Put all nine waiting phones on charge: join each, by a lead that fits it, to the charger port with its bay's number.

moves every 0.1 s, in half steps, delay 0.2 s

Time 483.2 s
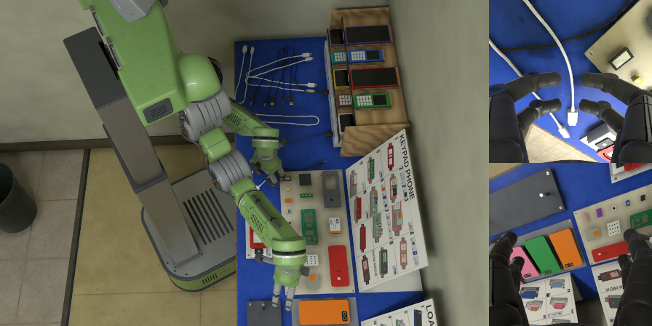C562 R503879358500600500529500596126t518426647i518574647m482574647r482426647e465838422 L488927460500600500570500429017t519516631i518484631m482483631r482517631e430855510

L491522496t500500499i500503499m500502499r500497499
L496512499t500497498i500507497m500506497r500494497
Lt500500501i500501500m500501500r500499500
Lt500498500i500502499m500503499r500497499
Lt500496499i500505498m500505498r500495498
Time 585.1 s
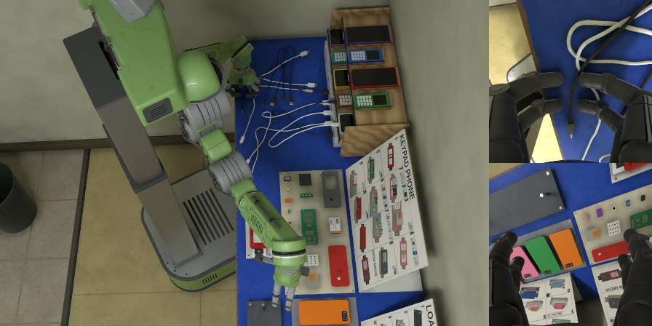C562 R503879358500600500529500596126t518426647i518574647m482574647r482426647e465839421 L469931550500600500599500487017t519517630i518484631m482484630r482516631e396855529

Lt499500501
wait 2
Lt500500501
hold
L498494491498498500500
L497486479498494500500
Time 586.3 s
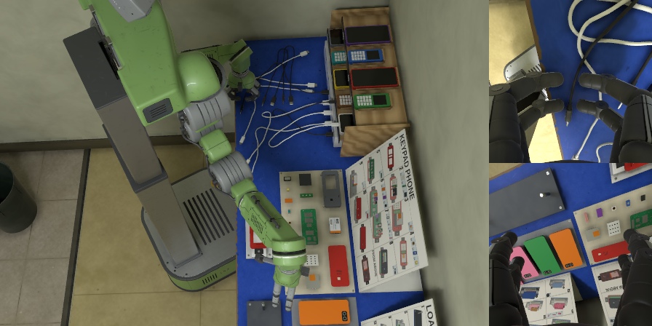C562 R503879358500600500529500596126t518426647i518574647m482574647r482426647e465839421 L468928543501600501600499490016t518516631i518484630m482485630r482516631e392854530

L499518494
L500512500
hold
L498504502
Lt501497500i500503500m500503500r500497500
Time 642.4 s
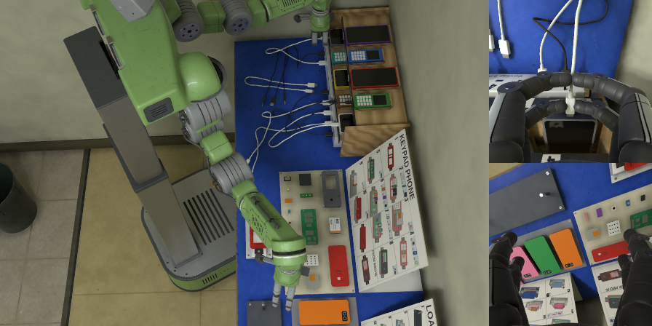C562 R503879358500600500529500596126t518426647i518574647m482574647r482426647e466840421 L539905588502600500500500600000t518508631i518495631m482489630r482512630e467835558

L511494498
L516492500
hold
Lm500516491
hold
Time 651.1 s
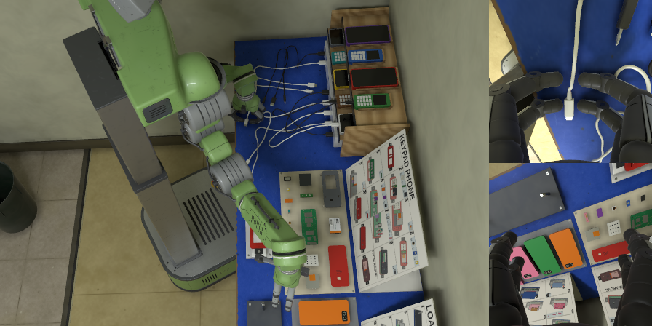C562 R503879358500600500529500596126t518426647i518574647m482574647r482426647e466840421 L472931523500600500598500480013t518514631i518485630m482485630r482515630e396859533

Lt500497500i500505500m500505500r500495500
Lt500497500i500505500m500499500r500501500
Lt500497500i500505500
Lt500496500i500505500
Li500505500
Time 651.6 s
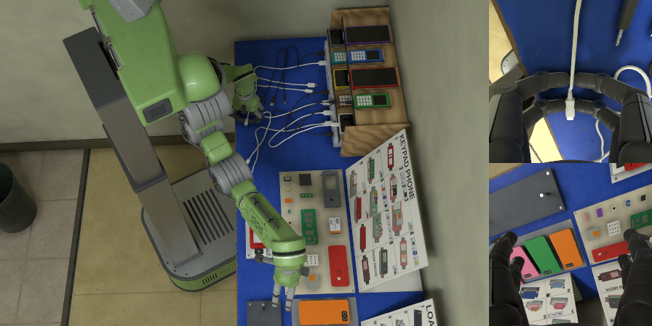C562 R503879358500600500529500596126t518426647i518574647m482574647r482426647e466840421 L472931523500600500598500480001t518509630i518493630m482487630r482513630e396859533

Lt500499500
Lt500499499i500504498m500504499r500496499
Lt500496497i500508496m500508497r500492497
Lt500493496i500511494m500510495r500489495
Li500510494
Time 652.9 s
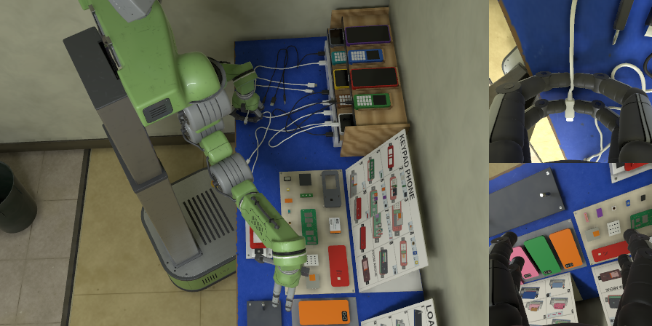C562 R503879358500600500529500596126t518426647i518574647m482574647r482426647e466840421 L472926524500600500598500481000t519508630i518494630m482488630r482511630e396858533

L529424562500456500500
L532428569502444500500
L533436571503436503500
L533442571503430503500
L533446571503428503500
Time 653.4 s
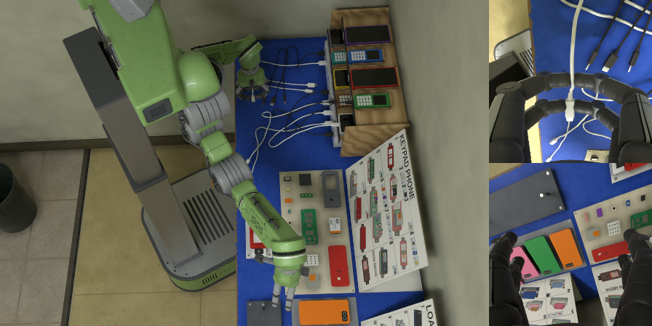C562 R503879358500600500529500596126t518426647i518574647m482574647r482426647e466840421 L479908538501600500598499520000t519508630i518494630m482488630r482511630e404854532

L533452571503430503500
L537456572503430503500
L542466575503430503500
L549474581503432503500
L552488586503438505500
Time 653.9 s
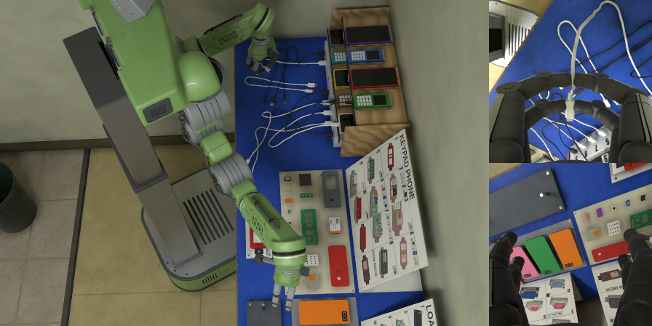C562 R503879358500600500529500596126t518426647i518574647m482574647r482426647e466840421 L489895557498600502564500577000t519508630i518494630m482488630r482511630e421850537

L556498587503442505500
L564508580503446503500
L572518572503454503500
L581532557502468502500e586476544
L587542542502480500500e584468537
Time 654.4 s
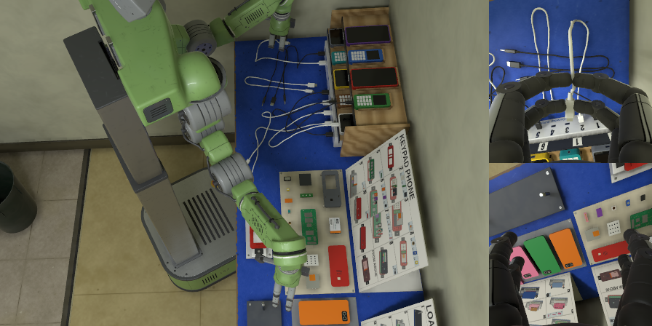C562 R503879358500600500529500596126t518426647i518574647m482574647r482426647e466840421 L506894579492600500514501599000t519508630i518494630m482488630r482511630e444846550

L589542524502490498500
L587536514
L573522504
L549510499
L525502497
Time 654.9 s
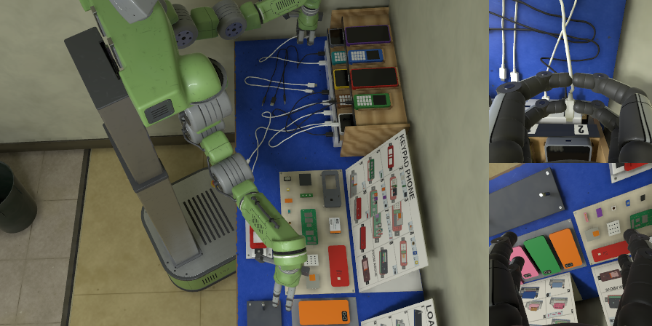C562 R503879358500600500529500596126t518426647i518574647m482574647r482426647e466841421 L529904588488599499500501600000t519508630i518495629m482489630r482511629e467835558

hold
hold
hold
hold
hold
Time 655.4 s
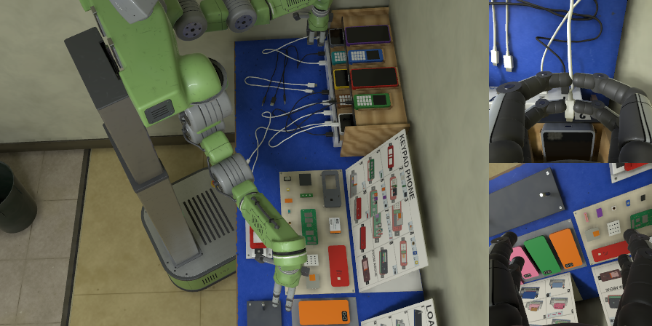C562 R503879358500600500529500596126t518426647i518574647m482574647r482426647e466841421 L534904588490599500500500600000t519508630i518495629m482488630r482511629e469833559

hold
L496500499
hold
hold
hold
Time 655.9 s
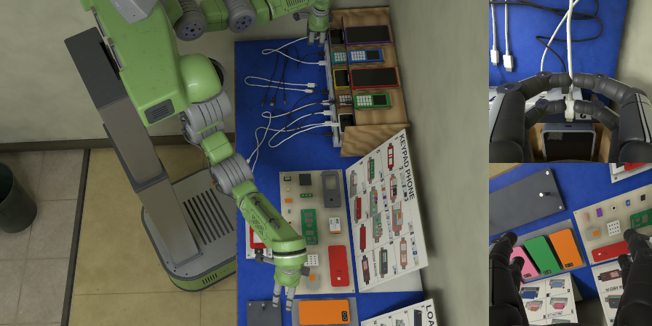C562 R503879358500600500529500596126t518426647i518574647m482574647r482426647e466841421 L534905588490600500500500600000t519508630i518495629m482488630r482511629e469833558

hold
hold
hold
L504494501500498508500
L510490500499498514500
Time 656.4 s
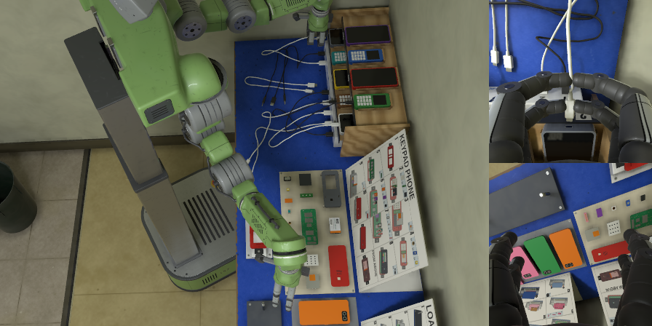C562 R503879358500600500529500596126t518426647i518574647m482574647r482426647e466841421 L534905588490600500500500600000t519508630i518495629m482488630r482511629e469833558

L513492499500498510500
L506500499
L504500499
L502498498e516462504
L500498500
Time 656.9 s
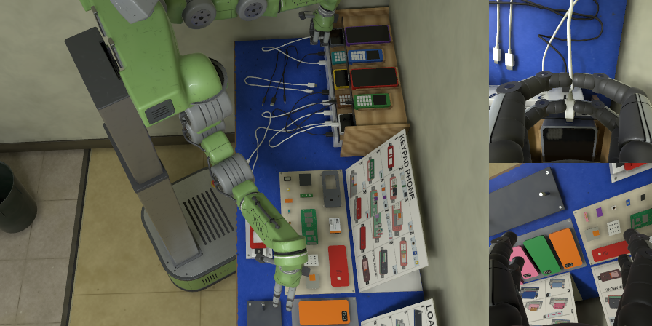C562 R503879358500600500529500596126t518426647i518574647m482574647r482426647e466841421 L537904588483598500499500600000t519508629i518495629m482489630r482511629e479820561

hold
hold
hold
hold
hold
hold
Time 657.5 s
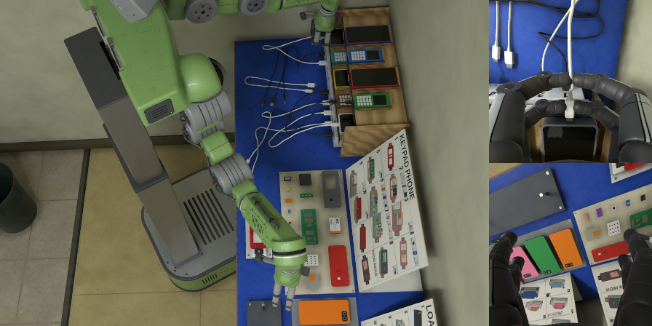C562 R503879358500600500529500596126t518426647i518574647m482574647r482426647e466841421 L537905588483599500499500600000t519508629i518495629m482489629r482511629e480817561

L500500500501500496500e494518499
L504500501499500494500e484532496
L506498501499502494500e486528497
L508498502499500494500e492516498
L512496501501500494500
L514496501501500494500
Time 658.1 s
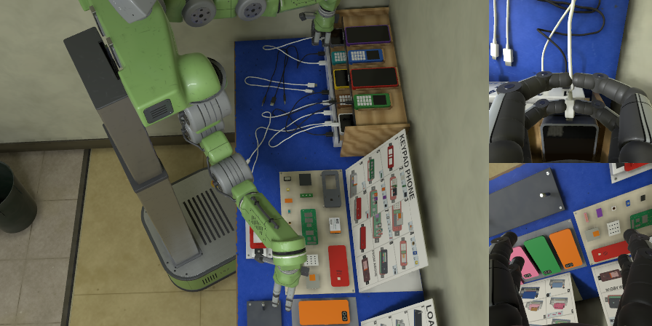C562 R503879358500600500529500596126t518426647i518574647m482574647r482426647e466841421 L538905588487599499499501600000t519508629i518495629m482489629r482511629e478823561

L512494501
hold
hold
hold
hold
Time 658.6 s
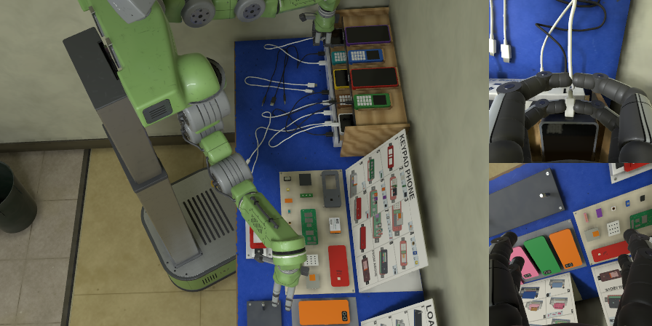C562 R503879358500600500529500596126t518426647i518574647m482574647r482426647e466841421 L539906588489599500499500600000t519508629i518495629m482489629r482511629e477823561

hold
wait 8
L506490499
L504488501
hold
L506488499
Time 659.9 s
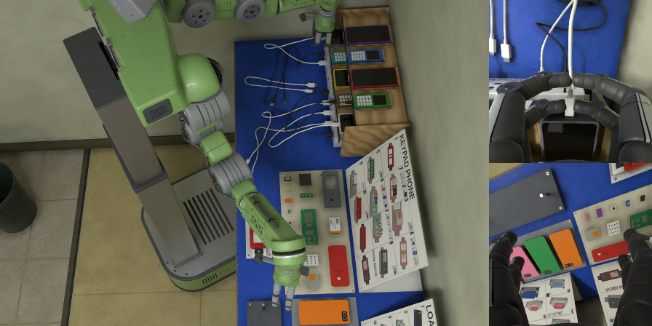C562 R503879358500600500529500596126t518426647i518574647m482574647r482426647e466841421 L539905588489599500499500600000t519508629i518495629m482489629r482511629e477824560

L510488500500500498500
L512490501
hold
hold
hold
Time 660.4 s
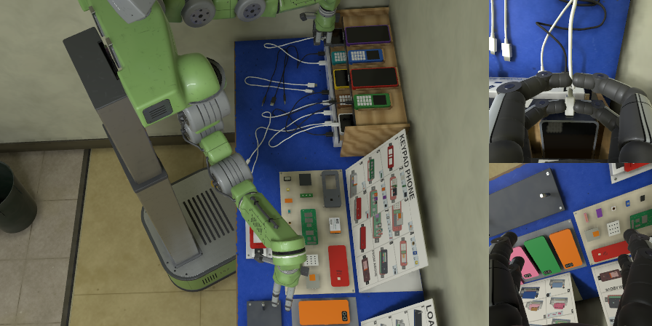C562 R502879358500600500529500596126t518426647i518574647m482574647r482426647e466841421 L540905588489599499499500600000t519508629i518495629m482489630r482511629e478822561

L508490500
hold
L506490499
L502494500
L500498500
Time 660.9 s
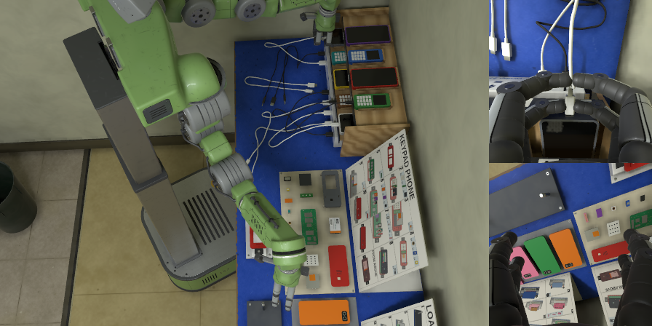C562 R503879358500600500529500596126t518426647i518574647m482574647r482426647e466841421 L540905588489599500499500600000t519508629i518495629m482489630r482511629e478823561

L496498501
L496498501t500492495i500513492m500513493r500487493
Lt500498498i500503497m500506497r500495497
Lt500506500i500492500m500498500r500503500
Lt500509501i500488501m500495501r500506501
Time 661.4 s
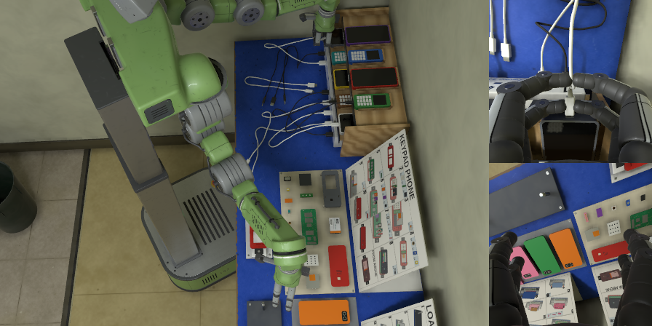C562 R503879358500600500529500596126t518426647i518574647m482574647r482426647e466841421 L540906588490599500499500600000t519508630i518495629m482488630r482511630e476826560

Lt500509502i500488502m500494501r500506501
Lt500504501i500493501
Li500498500m500498500r500501500
hold
Li500501500m500501500
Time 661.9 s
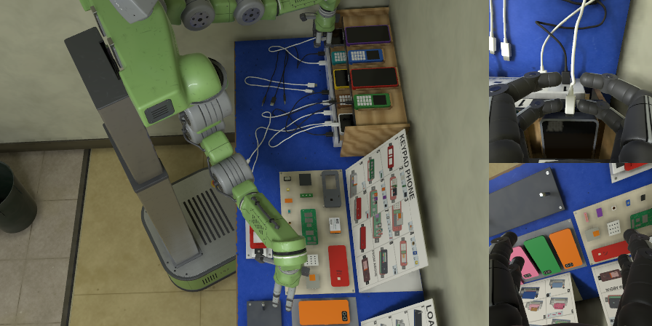C562 R503879358500600500529500596126t518426647i518574647m482574647r482426647e466841421 L540905588490599500499500600019t519518631i518482630m482482631r482518631e476826560

hold
hold
hold
hold
L494496501
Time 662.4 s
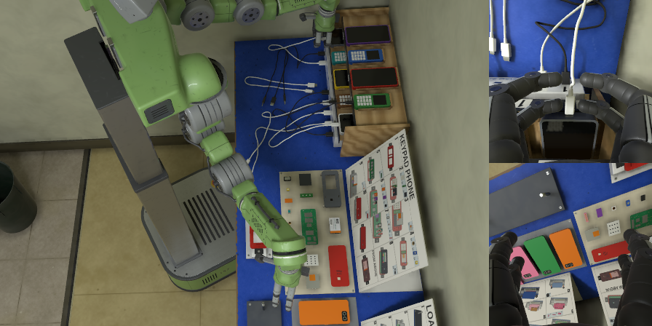C562 R503879358500600500529500596126t518426647i518574647m482574647r482426647e466841421 L540905588490599500499500600018t519517631i518483630m482483631r482517630e476826560

hold
hold
hold
hold
L489502502499502494500
L479504501501502488500e451572489
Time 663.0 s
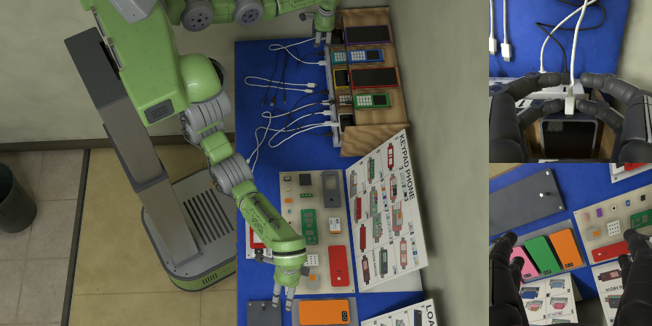C562 R503879358500600500529500596126t518426647i518574647m482574647r482426647e466841421 L539905588490599500499500600018t519517631i518483630m482483631r482517630e475827560

L471504502501500486500e445576488
L473500502499500487500e453556491
L484500500500500492500e474528496
Le492508498
hold
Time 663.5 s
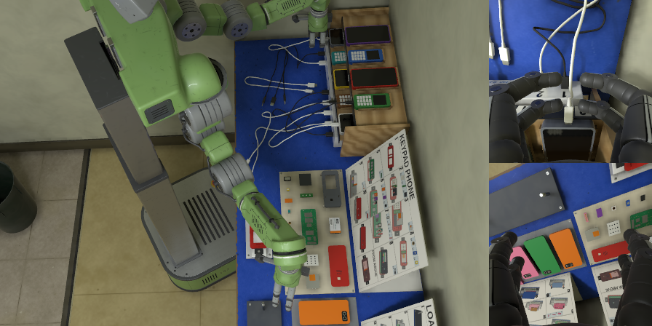C562 R503879358500600500529500596126t518426647i518574647m482574647r482426647e466841421 L535906588500600500500500600018t519517631i518483630m482483631r482517630e464843557

hold
hold
Lt500495500i500505500m500505500r500495500
hold
Lt500496500i500505500m500505500r500495500
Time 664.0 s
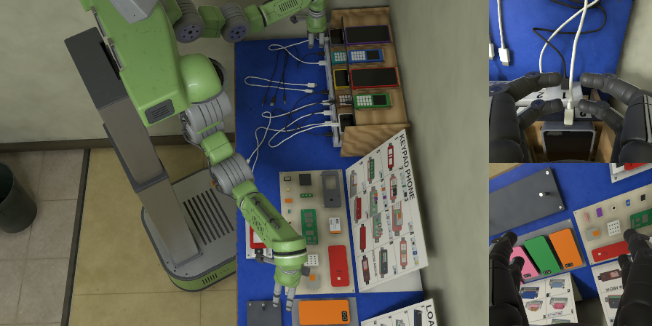C562 R503879358500600500529500596126t518426647i518574647m482574647r482426647e466841421 L535906588500600500500500600018t519517631i518483630m482483631r482517630e464843557

Lt500497500i500505500m500505500r500495500
Lt500497500i500505500m500505500r500495500
Lt500496500i500505500m500505500r500495500
Lt500496500i500505500m500500499r500500499
Lt500496500i500505500r500501500
